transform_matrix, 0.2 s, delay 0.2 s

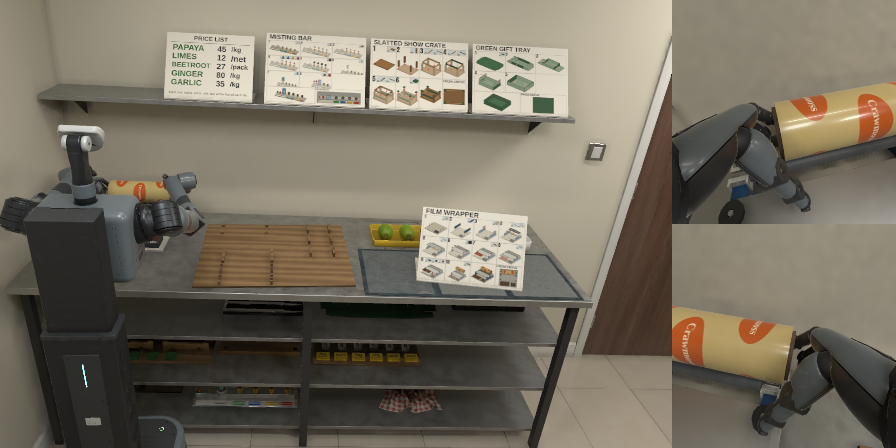R 827 -90 127, 19 50 -85, 98 -15 12, 73, tips 17 -13 122, 29 108 123, 6 44 75, -13 40 67. L 836 196 128, 13 -52 -85, -99 -7 -11, 73, tips 17 13 122, 29 -108 123, 6 -44 75, -13 -40 67. Base. Camera -1496 -598 1131, 90 -10 -43, -8 -100 6
right matrix: 0.067 0.980 0.186 0.827 0.853 -0.153 0.500 -0.090 0.518 0.125 -0.846 0.127; gripper: 0.073; thumb: 0.017 -0.013 0.122; index: 0.029 0.108 0.123; middle: 0.006 0.044 0.075; ring: -0.013 0.040 0.067
left matrix: 0.003 -0.992 0.130 0.836 -0.854 -0.070 -0.516 0.196 0.521 -0.109 -0.847 0.128; gripper: 0.073; thumb: 0.017 0.013 0.122; index: 0.029 -0.108 0.123; middle: 0.006 -0.044 0.075; ring: -0.013 -0.040 0.067
base: 0.000 0.000 0.000

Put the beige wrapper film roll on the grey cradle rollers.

right matrix: 0.060 0.980 0.188 0.827 0.855 -0.148 0.497 -0.088 0.515 0.131 -0.847 0.125; gripper: 0.072; thumb: 0.017 -0.012 0.122; index: 0.029 0.110 0.122; ring: -0.013 0.041 0.067
left matrix: -0.004 -0.992 0.127 0.837 -0.857 -0.062 -0.511 0.194 0.515 -0.111 -0.850 0.125; index: 0.030 -0.112 0.121
